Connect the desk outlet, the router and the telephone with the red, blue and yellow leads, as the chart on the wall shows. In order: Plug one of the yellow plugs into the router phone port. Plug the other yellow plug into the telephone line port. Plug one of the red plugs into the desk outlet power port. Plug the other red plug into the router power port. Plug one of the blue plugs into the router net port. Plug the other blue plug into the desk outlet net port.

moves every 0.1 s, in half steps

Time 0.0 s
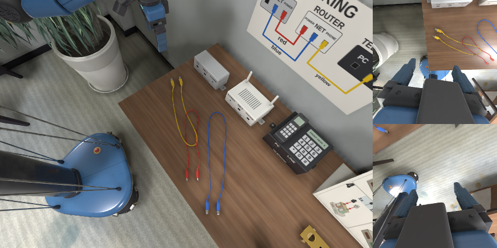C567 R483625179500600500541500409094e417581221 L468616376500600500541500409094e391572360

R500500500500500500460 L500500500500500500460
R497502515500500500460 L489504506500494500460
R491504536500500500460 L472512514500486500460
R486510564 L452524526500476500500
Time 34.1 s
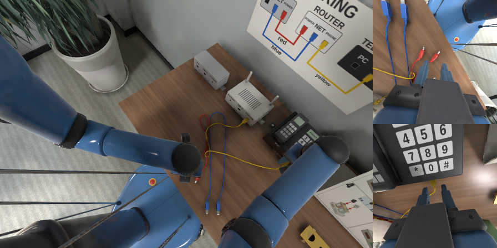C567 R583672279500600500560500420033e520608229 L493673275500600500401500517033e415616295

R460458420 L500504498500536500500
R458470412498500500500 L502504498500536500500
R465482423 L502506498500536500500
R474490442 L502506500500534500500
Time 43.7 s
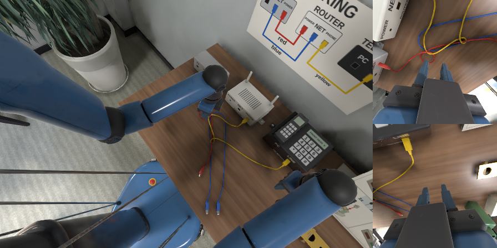C567 R572664258500600500560500420033e506615215 L513669330500600501447501415033e440616299

L488498398498582500500
L490500398498582500500
L490504398500582500500
L489508400500582500500
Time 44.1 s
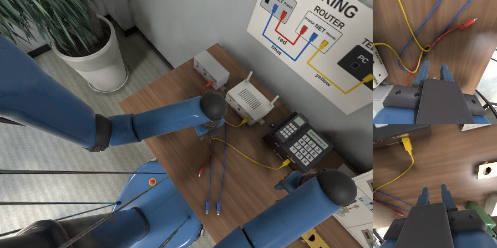C567 R572664258500600500560500420033e506615215 L510669307500600501407500462033e432617293

L489512400498582500500
L490516400498580500500
L490522400498578500500
L491522412498570500500
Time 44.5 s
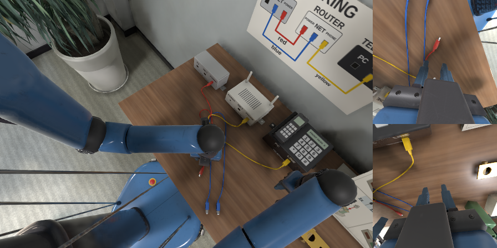C567 R572664258500600500560500420033e506615215 L508673286500600501402500522033e428617292

L493518434498554500500
L496512458498532500500
L500506482500514498500
hold
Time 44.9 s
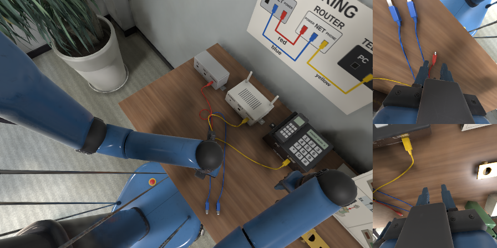C567 R572664258500600500560500420033e506615215 L507675278500600501409500542033e428617292

hold
L498500500498498500500
hold
L500500500
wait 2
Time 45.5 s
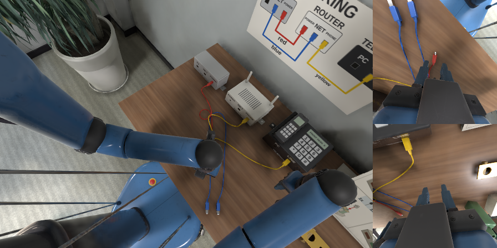C567 R572664258500600500560500420033e506615215 L507675278500600500409500541033e428617292

L500512500
L500526500
L500536500500498500500
L500542500
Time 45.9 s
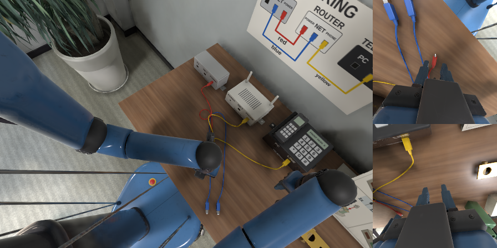C567 R572664258500600500560500420033e506615215 L507680278500600500409500541033e428617292

L502536500
L502524500500500500467
L500512500
hold
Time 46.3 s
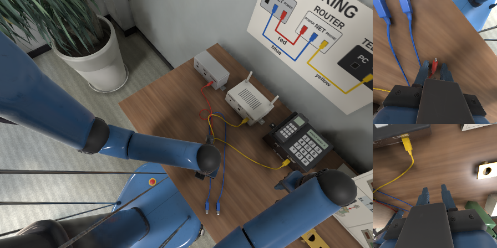C567 R572664258500600500560500420033e506615215 L507686278500600500409500541033e429617292

hold
L500500500
hold
hold
hold
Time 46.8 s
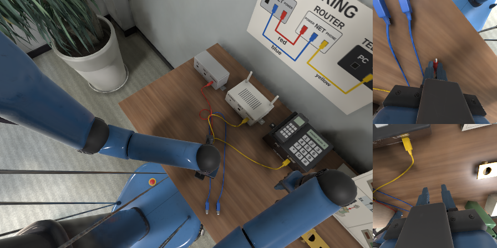C567 R572664258500600500560500420033e506615215 L507686278500600500409500541011e429617292

hold
R483502495500520500500 L500478502500498500500
R465504489500544500500 L502454508500490500500
R448504484500564500500 L508446529500464500500
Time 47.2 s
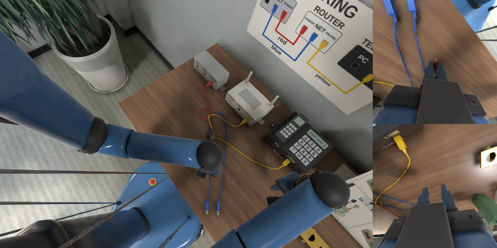C567 R568665256500600500541500409033e502616213 L508680280500600500406500534011e428617292

R437504480500578500500 L516452550500440500500
R433506479500584500500 L521470563500426500500
R435508480500586500500 L521488567502422502500
R435508480500586500500 L519496568502422502500
